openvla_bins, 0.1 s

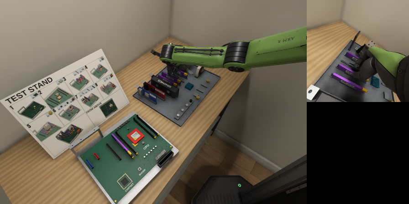R 101 -162 986, -9 60 79, 63 -59 51, 13, tips 15 33 124, 24 60 126, 6 61 125, -10 40 66. Base. Camera 730, 0 -63 -78

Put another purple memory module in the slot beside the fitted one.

128 130 131 127 125 128 34 128 128 128 128 128 128 128 128 128 128 128 128 128 128 128
